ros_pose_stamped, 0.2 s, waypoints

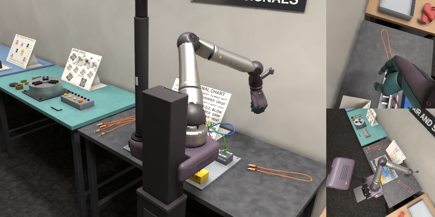R 575 -24 1078, 36 47 -80, -18 -81 -56, 13, tips 15 27 124, 15 67 125, 6 43 74, -10 40 66, -22 39 59. Base. Camera -857 -689 1726, 68 62 -40, 68 -73 2
pose: {position: {x: 0.5754, y: -0.0244, z: 1.0782}, orientation: {x: -0.940, y: 0.138, z: -0.151, w: 0.274}}
gripper: {position: 0.0129}
thumb: {thumb_x: 0.0151, thumb_y: 0.0271, thumb_z: 0.1242}
index: {index_x: 0.0150, index_y: 0.0666, index_z: 0.1253}
middle: {middle_x: 0.0065, middle_y: 0.0435, middle_z: 0.0744}
ring: {ring_x: -0.0103, ring_y: 0.0400, ring_z: 0.0661}
little: {little_x: -0.0217, little_y: 0.0387, little_z: 0.0594}
base: {forward: 0.0000, left: 0.0000, turn_left: 0.000}

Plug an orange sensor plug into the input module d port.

pose: {position: {x: 0.5751, y: -0.0245, z: 1.0783}, orientation: {x: -0.940, y: 0.138, z: -0.151, w: 0.273}}
gripper: {position: 0.0130}
thumb: {thumb_x: 0.0152, thumb_y: 0.0268, thumb_z: 0.1245}
index: {index_x: 0.0148, index_y: 0.0666, index_z: 0.1253}
middle: {middle_x: 0.0057, middle_y: 0.0434, middle_z: 0.0745}
ring: {ring_x: -0.0103, ring_y: 0.0401, ring_z: 0.0664}
little: {little_x: -0.0214, little_y: 0.0387, little_z: 0.0594}
base: {forward: 0.0252, left: -0.0166, turn_left: -0.002}
